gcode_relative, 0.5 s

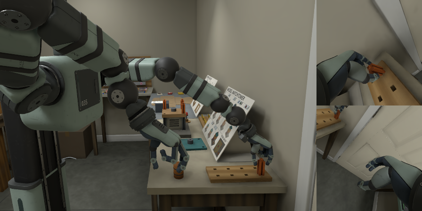R 423 -187 1003, -1 1 -100, 100 0 -1, 44, tips 13 11 105, 20 68 106, 5 68 105, -8 34 56. L 704 162 862, 0 0 -100, -98 -21 0, 18, tips 13 -18 105, 13 -61 105, 5 -37 62, -8 -34 55. Base. Camera 524 -703 1267, -22 95 -22, 98 22 -4

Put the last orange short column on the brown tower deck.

T1 G91 G1 X0.0 Y0.0 Z0.0 A0.0 B0.0 C0.0 S44.8
T2 G91 G1 X-0.8 Y-0.3 Z-1.9 A0.0 B0.0 C0.0 S11.2
T2 M100 (thumb) -0.2 -6.5 0.0
T2 M100 (index) 0.0 5.0 0.0
